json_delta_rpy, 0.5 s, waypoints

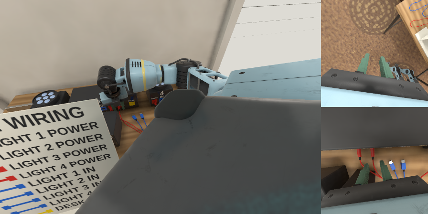R 552 -320 75, 13 -9 -99, -56 -83 0, 31. L 288 570 332, 35 0 -94, -1 -100 0, 30. Base. Head -58 48. Camera 139 -67 566, 36 -57 -74, -85 -53 0

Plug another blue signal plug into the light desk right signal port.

{"right": {"position": {"x": -80.9, "y": -23.8, "z": 0.0}, "rotation": {"roll": 2.7, "pitch": 4.6, "yaw": 15.4}}, "left": {"position": {"x": 0.2, "y": 0.2, "z": -0.2}}}
